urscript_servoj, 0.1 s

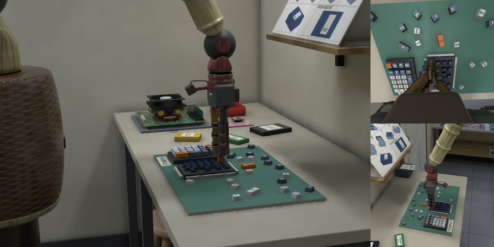R joints 5 38 32 85 0 25 -3, 608 -54 58, 0 0 -100, -5 -100 0, 0. Torso joints 373. Base. Camera 131 -1502 483, 25 94 -23, 96 -26 -3
servoj([0.0950, 0.6654, 0.5633, 1.4767, 0.0001, 0.4336, -0.0446])
rq_move(255)
set_torso([0.373])
set_base([0.000, 0.000, 0.0000])

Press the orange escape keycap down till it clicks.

servoj([0.0957, 0.6785, 0.5674, 1.4696, 0.0001, 0.4235, -0.0452])
rq_move(254)
